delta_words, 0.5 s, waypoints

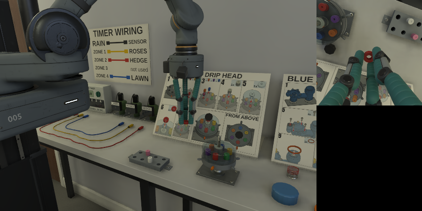R 78 237 639, -1 100 0, -88 -1 -48, 19. Base. Camera 388, -1 28 96, 100 4 0

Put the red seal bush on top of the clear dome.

R right 81 near 61 tipright 1 close 1
